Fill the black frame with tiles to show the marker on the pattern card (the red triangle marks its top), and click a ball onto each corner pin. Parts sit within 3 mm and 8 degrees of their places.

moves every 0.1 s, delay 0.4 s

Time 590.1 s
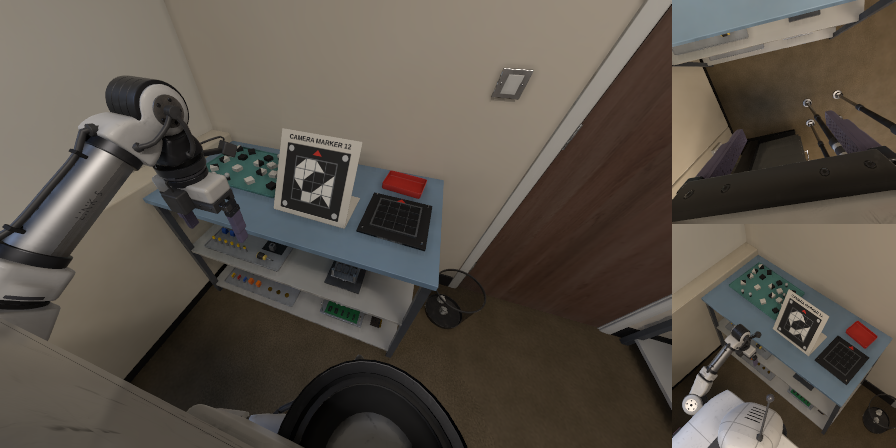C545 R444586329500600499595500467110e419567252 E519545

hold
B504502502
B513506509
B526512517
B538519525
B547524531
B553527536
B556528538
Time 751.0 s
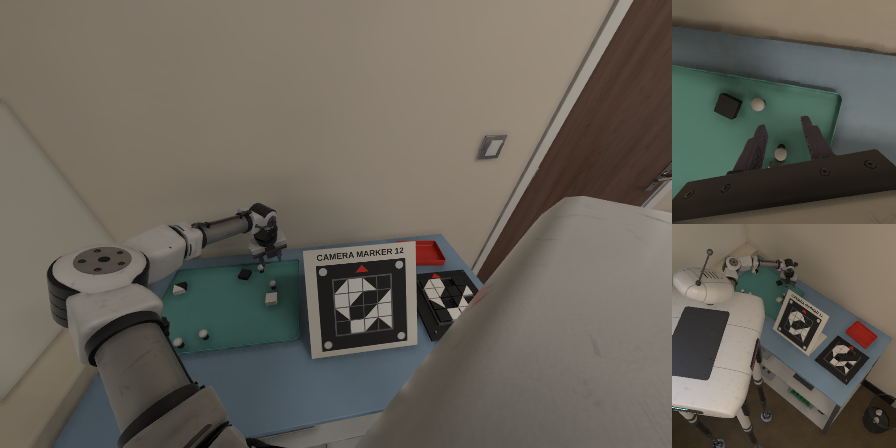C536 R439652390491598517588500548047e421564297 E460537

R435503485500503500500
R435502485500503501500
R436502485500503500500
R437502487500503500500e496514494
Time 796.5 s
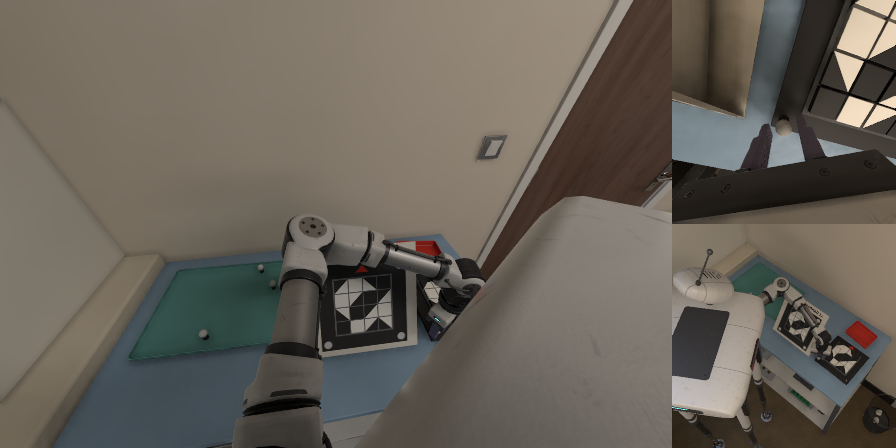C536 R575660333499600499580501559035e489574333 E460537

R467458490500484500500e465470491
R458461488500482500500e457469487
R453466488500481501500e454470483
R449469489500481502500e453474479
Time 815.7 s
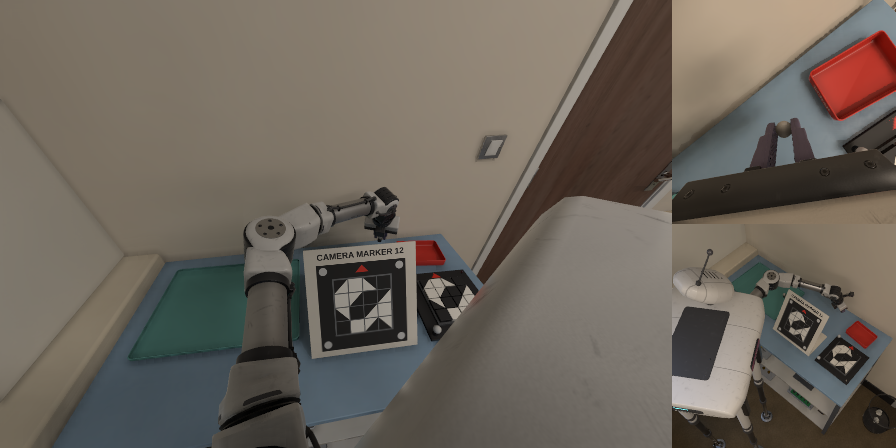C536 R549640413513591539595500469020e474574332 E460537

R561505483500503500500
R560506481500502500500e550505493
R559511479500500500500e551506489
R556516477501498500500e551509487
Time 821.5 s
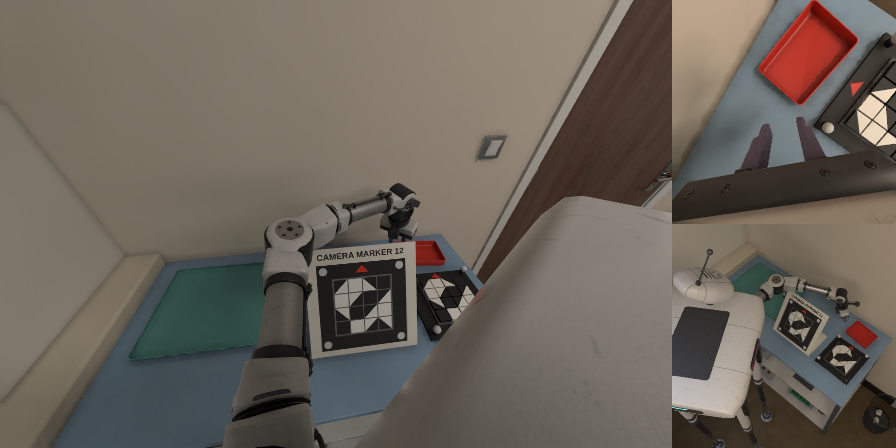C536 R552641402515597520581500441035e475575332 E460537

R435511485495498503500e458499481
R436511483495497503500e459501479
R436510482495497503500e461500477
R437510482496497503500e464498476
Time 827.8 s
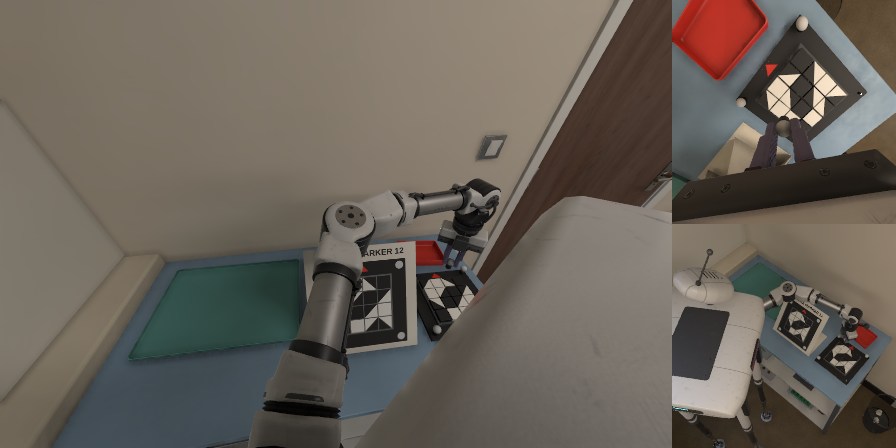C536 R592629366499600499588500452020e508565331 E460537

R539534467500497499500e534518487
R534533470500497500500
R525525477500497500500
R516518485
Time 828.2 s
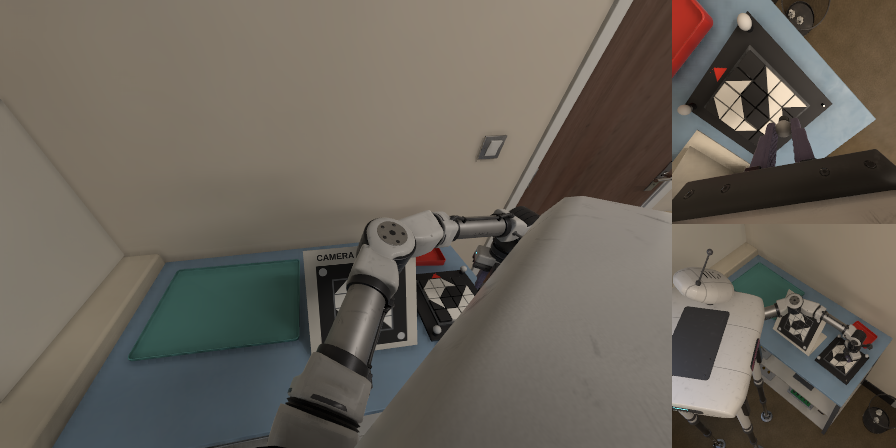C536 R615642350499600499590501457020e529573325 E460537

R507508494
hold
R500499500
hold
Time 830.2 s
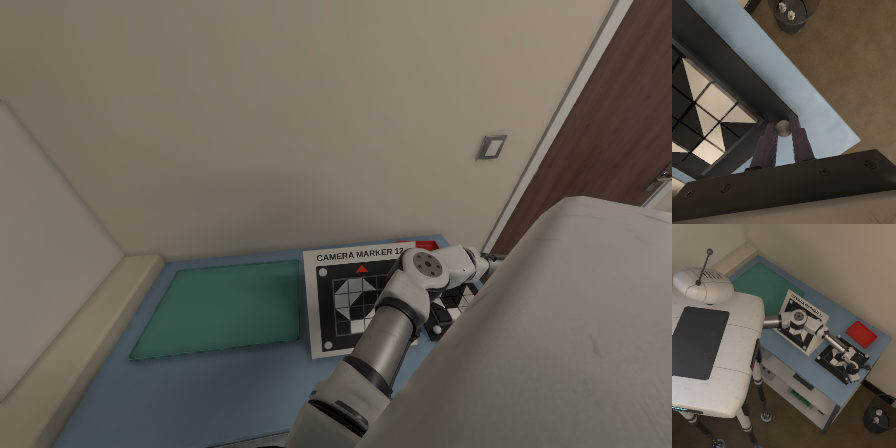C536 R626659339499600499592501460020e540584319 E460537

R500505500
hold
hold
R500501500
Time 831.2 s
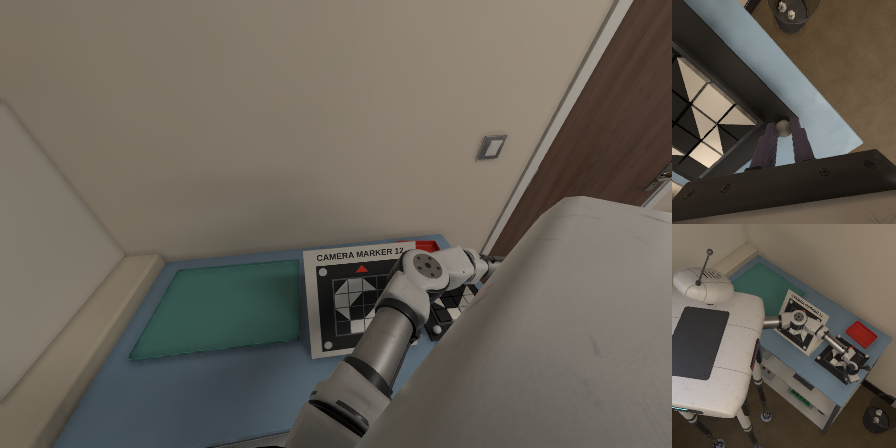C536 R626660339499600499592501460020e540583319 E460537

hold
hold
R500499500
R500491500
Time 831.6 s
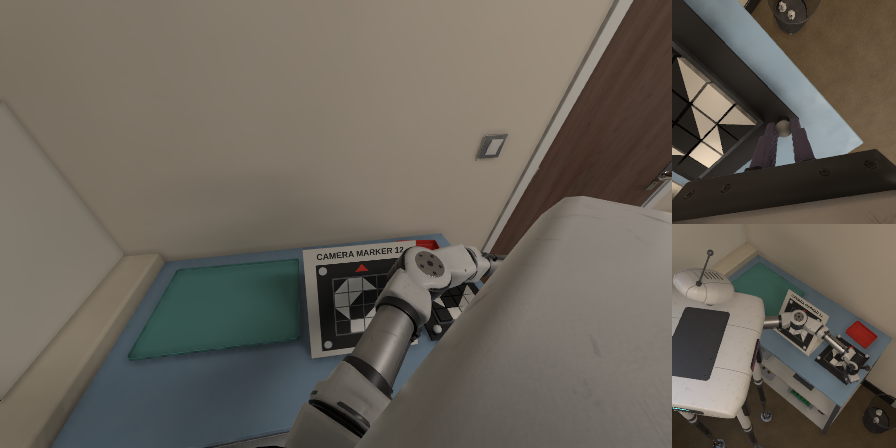C536 R626660339499600499592501460020e540583319 E460537

R499478500500499500540
R496461501500497500540
R491448503500494500540e487471506
R480445505500490500540e477467510
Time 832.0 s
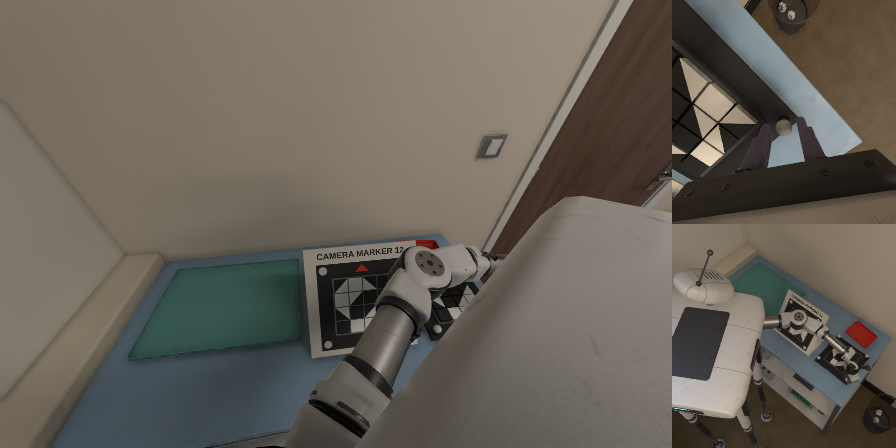C536 R626658339499600499592501460035e540582319 E460537

R468450507500487500533e466466513
R456462510500486500500e455471515
R448472513499486500500e449476515
R445483513499487501500
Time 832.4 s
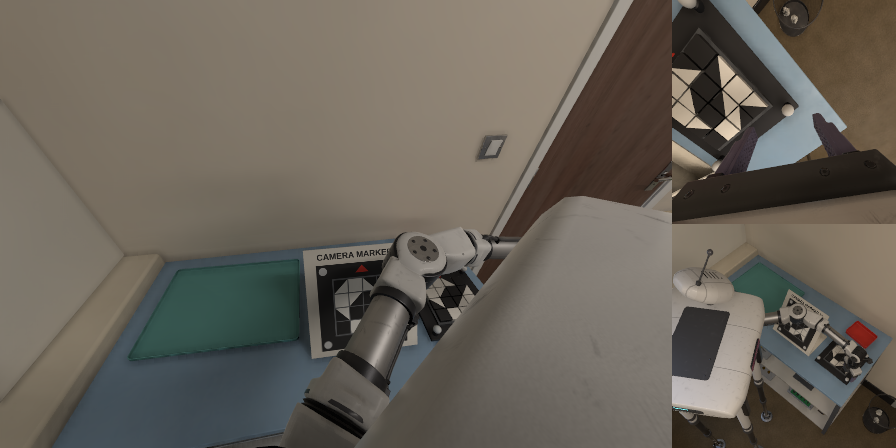C536 R624642340499600500594501466085e537576321 E460537

R448490512499489501500
R460496509500493500500
R474499507
R488500503
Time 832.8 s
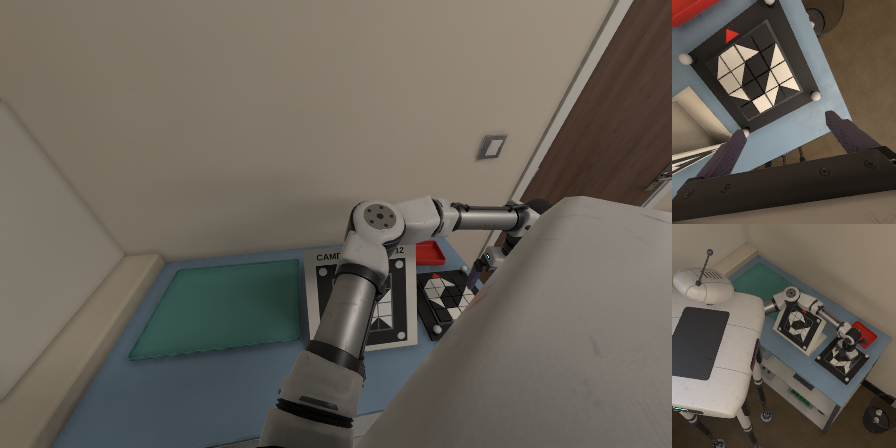C536 R602626345499600500599501488110e514561328 E460537

R496500501
hold
hold
hold
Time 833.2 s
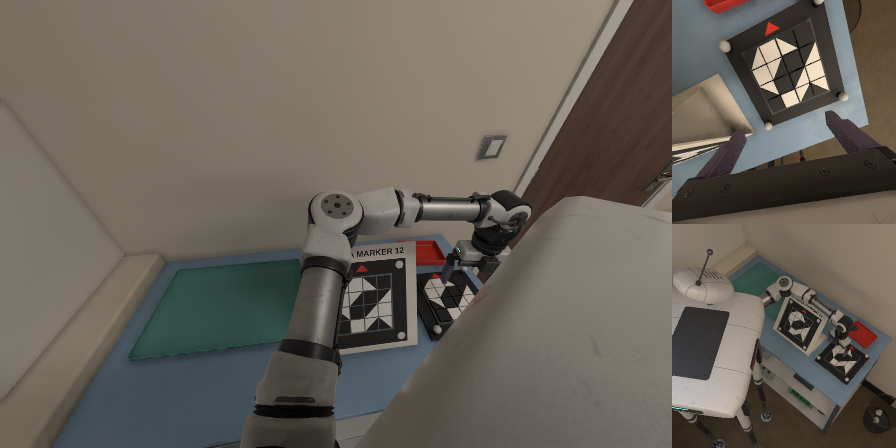C536 R590625348500600500600500494110e502559330 E460537

hold
hold
hold
hold
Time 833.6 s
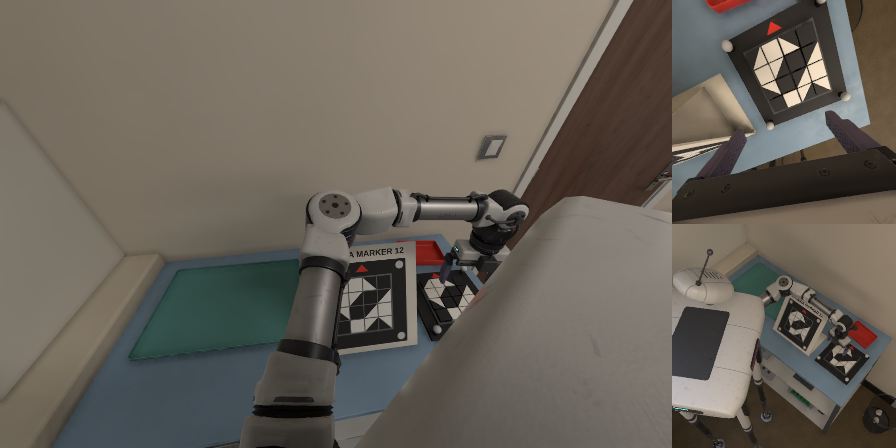C536 R590625348499600500600501494110e501559330 E460537

hold
hold
hold
hold
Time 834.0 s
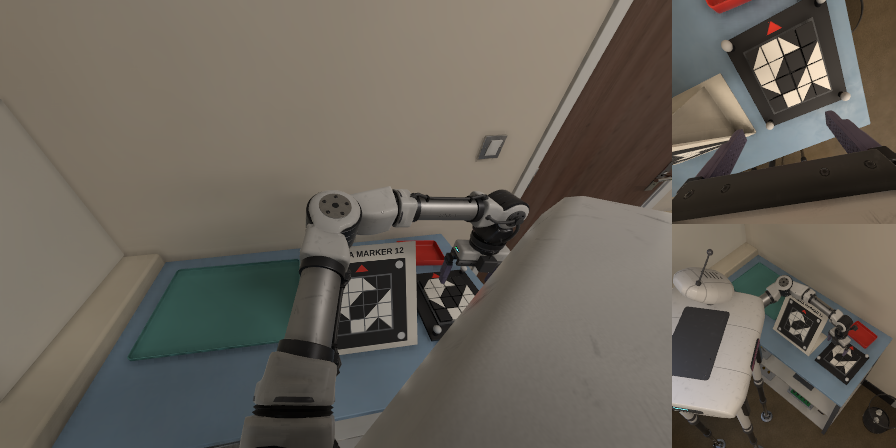C536 R590625348499600500600501494110e502559330 E460537

done
